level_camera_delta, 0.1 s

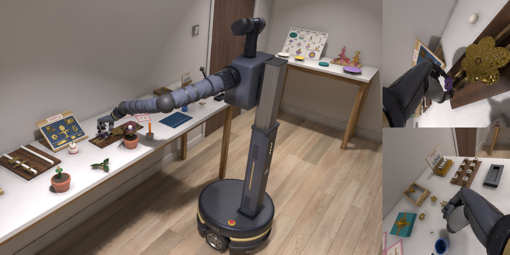R 45 896 2128, -77 63 10, 33 26 91, 0, tips 21 44 80, 17 47 124, 6 43 74, -10 40 66, -23 39 59. L -467 965 1602, -27 88 -39, 85 3 -53, 22, tips 15 -21 124, 16 -71 125, 6 -45 62, -10 -43 56, -22 -42 51. Base. Camera 1005, 2 49 87, 100 -4 0

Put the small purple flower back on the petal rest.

R500500500t500500500i500501501m500500500r500499501l500500500 L499509500499500501485t502480495i502519494m500500500r500500500l500500500
